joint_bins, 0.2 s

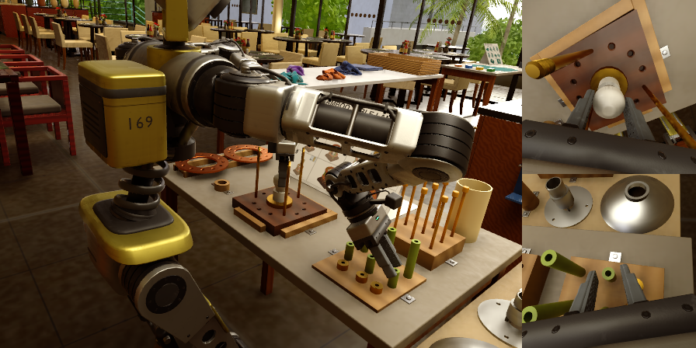R joints 87 61 -128 125 -140 92 -33, 348 -372 815, 23 -60 -77, -93 -37 0, 35. L joints 92 16 -107 106 -93 74 -129, 362 12 865, 0 0 -100, -63 -78 0, 44. Torso joints 397. Base. Camera -325 -745 1297, 58 72 -38, 79 -61 7

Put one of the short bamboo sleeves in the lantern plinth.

120 127 129 121 123 123 128 81 129 128 127 128 128 127 47 92 128 128 128 128
